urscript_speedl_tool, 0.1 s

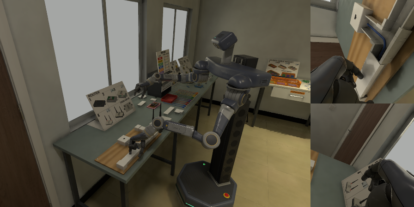R -121 552 1359, -35 84 -40, -68 -53 -51, 38, tips 15 10 124, 15 83 125, 6 44 74, -10 40 66, -22 39 59. L -101 718 850, -20 80 -56, 87 -11 -48, 32, tips 15 -14 125, 15 -79 125, 6 -43 74, -10 -41 65, -22 -40 58. Base. Camera 1530, 1 41 91, 100 -3 0

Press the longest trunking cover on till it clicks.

speedl(in_tool([0.000, 0.000, 0.000, 0.00, 0.00, 0.00]), a=5) # right
rq_move(154) # right
set_thumb([0.000, 0.000, 0.000]) # right
set_index([0.000, 0.000, 0.000]) # right
set_middle([0.000, 0.000, 0.000]) # right
set_ring([0.000, 0.000, 0.000]) # right
set_little([0.000, 0.000, 0.000]) # right
speedl(in_tool([0.024, -0.008, 0.040, 0.00, 0.00, 0.00]), a=5) # left
rq_move(168) # left
set_thumb([0.000, 0.000, 0.000]) # left
set_index([0.000, 0.000, 0.000]) # left
set_middle([0.000, 0.000, 0.000]) # left
set_ring([0.000, 0.000, 0.000]) # left
set_little([0.000, 0.000, 0.000]) # left
set_base([0.000, 0.000, 0.00])
